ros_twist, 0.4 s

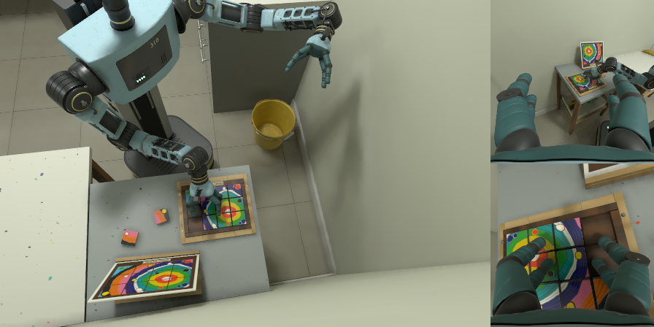R 515 -186 821, 49 -35 -80, -75 -63 -18, 74, tips 19 -46 131, 19 45 131, -19 39 131, -19 -39 131. L 522 315 1130, 30 -93 -23, -94 -33 9, 112, tips 19 66 131, 19 -66 131, -19 -66 131, -19 66 131. Base. Camera 733 -339 1939, -19 32 -93, 77 64 6

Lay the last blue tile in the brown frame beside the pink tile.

right_twist: {linear: {x: 0.000, y: 0.000, z: 0.012}, angular: {x: 0.00, y: 0.00, z: 0.00}}
right_gripper: {position: 0.075}
right_thumb: {thumb_x: 0.000, thumb_y: 0.000, thumb_z: 0.000}
right_index: {index_x: 0.000, index_y: 0.000, index_z: 0.000}
right_middle: {middle_x: 0.000, middle_y: 0.008, middle_z: 0.000}
right_ring: {ring_x: 0.000, ring_y: -0.003, ring_z: 0.000}
left_twist: {linear: {x: 0.000, y: 0.000, z: 0.000}, angular: {x: 0.00, y: 0.00, z: 0.00}}
left_gripper: {position: 0.112}
left_thumb: {thumb_x: 0.000, thumb_y: 0.000, thumb_z: 0.000}
left_index: {index_x: 0.000, index_y: 0.000, index_z: 0.000}
left_middle: {middle_x: 0.000, middle_y: 0.000, middle_z: 0.000}
left_ring: {ring_x: 0.000, ring_y: 0.000, ring_z: 0.000}
cmd_vel: {linear: {x: 0.000, y: 0.000}, angular: {z: 0.000}}
